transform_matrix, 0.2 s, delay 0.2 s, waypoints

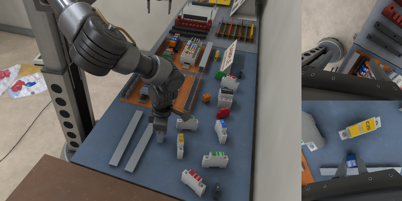R 472 -361 28, 1 0 -100, 6 -100 0, 27. L 300 460 172, 0 0 -100, 99 14 0, 110. Base. Camera 558 -937 712, -16 73 -66, 98 22 1
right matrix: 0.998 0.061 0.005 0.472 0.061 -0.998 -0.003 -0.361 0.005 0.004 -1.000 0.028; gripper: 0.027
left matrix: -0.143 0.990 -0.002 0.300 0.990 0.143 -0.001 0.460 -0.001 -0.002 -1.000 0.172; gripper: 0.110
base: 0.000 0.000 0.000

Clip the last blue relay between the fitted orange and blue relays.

right matrix: 0.988 0.152 0.000 0.466 0.152 -0.988 -0.004 -0.338 -0.001 0.004 -1.000 0.096; gripper: 0.015
left matrix: -0.143 0.990 -0.002 0.299 0.990 0.143 -0.001 0.460 -0.001 -0.002 -1.000 0.172
